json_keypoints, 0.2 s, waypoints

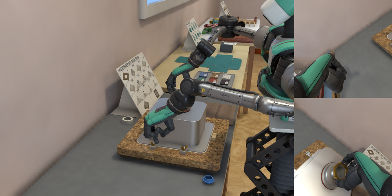R 445 -25 1017, -1 1 -100, 100 -1 -1, 54, tips 14 14 124, 21 82 126, 4 82 126, -13 75 122, -27 78 109. L 421 415 1003, 1 0 -100, -100 -9 -1, 0, tips 22 -44 81, 17 -48 125, 6 -43 75, -10 -40 66, -22 -38 60. Base. Camera 167 1330 1513, 28 -89 -36, -95 -30 0
{"right": {"points": [446.4, -25.5, 1136.8, 408.4, -24.1, 1017.2, 481.9, -25.1, 1016.4], "thumb": [14.5, 13.7, 124.4], "index": [21.1, 82.0, 125.7], "middle": [4.0, 82.5, 125.5], "ring": [-12.7, 75.2, 121.7], "little": [-27.2, 77.6, 109.4]}, "left": {"points": [420.2, 414.9, 1123.0, 411.0, 413.8, 1002.9, 430.9, 415.6, 1003.0], "thumb": [21.5, -43.7, 80.5], "index": [17.3, -47.8, 124.5], "middle": [5.8, -43.3, 74.5], "ring": [-10.0, -40.5, 66.3], "little": [-22.2, -38.4, 59.7]}, "base": [0.0, 0.0, 0.000]}

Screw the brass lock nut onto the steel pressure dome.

{"right": {"points": [445.3, -25.2, 1133.4, 416.1, -24.2, 1013.4, 474.8, -24.9, 1013.5], "thumb": [16.5, 41.8, 118.4], "index": [20.1, 64.0, 123.5], "middle": [4.8, 71.5, 123.5], "ring": [-12.6, 75.8, 121.7], "little": [-27.2, 77.5, 109.4]}, "left": {"points": [420.1, 414.9, 1123.0, 411.0, 413.7, 1003.0, 430.9, 415.5, 1003.1], "thumb": [21.5, -43.7, 80.6], "index": [17.3, -48.0, 124.6], "middle": [5.8, -43.3, 74.4], "ring": [-10.4, -40.2, 66.3], "little": [-22.7, -38.3, 60.5]}, "base": [0.0, 0.1, 0.000]}
